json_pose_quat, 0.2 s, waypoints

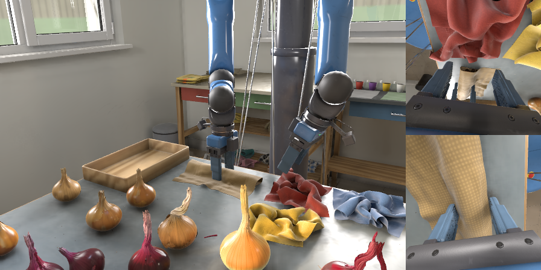R 456 40 15, 0 0 -100, -100 1 0, 57. L 455 251 92, 6 -42 -91, 100 1 6, 70. Base. Camera 1262 589 452, -75 -58 -31, -60 80 -3
{"right": {"position": [0.456, 0.040, 0.015], "rotation": [0.001, -0.705, 0.709, 0.002], "gripper": 0.057}, "left": {"position": [0.455, 0.251, 0.092], "rotation": [0.173, 0.690, 0.691, -0.132], "gripper": 0.070}, "base": [0.000, 0.000, 0.000]}

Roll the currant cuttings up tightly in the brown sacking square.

{"right": {"gripper": 0.054}}
